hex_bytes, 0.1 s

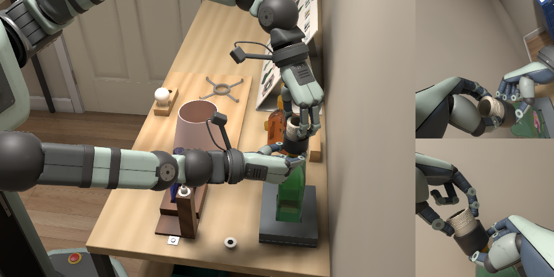R 136 557 624, 66 20 72, 74 1 -67, 14, tips 13 22 104, 13 58 105, 5 38 53, -8 36 46. L 138 499 625, 0 100 0, -45 0 89, 30, tips 12 -17 104, 20 -59 105, 5 -60 105, -9 -35 48. Base. Camera 1545, -3 64 77, 100 5 0

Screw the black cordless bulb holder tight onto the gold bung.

800800800800800800FFF8008008008008008008008008008008008007FC8027FA8097F09A2CF78008008008047F3800800800800800800800800800800
